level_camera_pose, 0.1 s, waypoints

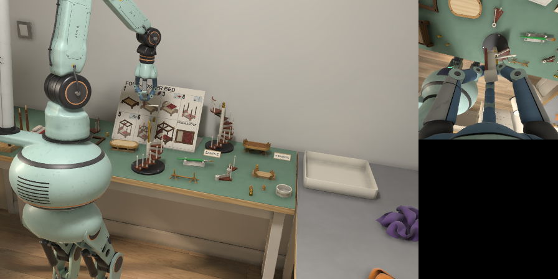R -225 497 1557, -4 100 0, 88 4 -47, 0, tips 0 -10 145, 9 4 145, 0 5 142. Base. Camera 795, 3 39 92, 100 -8 0
R444624639496600500588504453000t500500500i500500500m500500500 B500500500

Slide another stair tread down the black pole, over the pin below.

R429631651486599503598514484000t500510494i491492493m506496496
